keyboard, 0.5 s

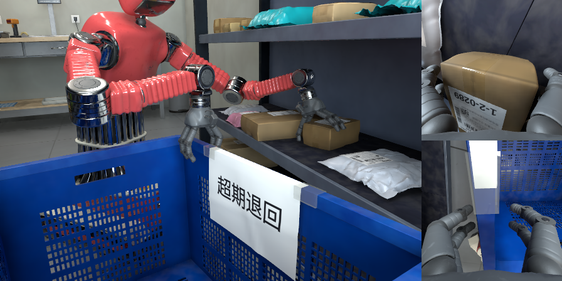R -39 332 1028, 0 100 0, -85 -1 -53, 65, tips 18 -40 146, 18 41 146, -18 41 146, -18 -41 146. L 416 365 1308, 24 92 -31, -56 39 73, 126, tips 18 93 133, 18 -93 134, -18 -92 134, -18 91 135. Camera 785, -1 27 96, 100 3 0

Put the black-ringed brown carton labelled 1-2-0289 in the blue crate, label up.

R> d3 f1 w2 x24 thumb 0 14 -1 index 0 -18 -2 middle 0 -18 -2 ring 0 18 -2 L> a10 r15 s11 i13 q3 l8 index 0 -1 0
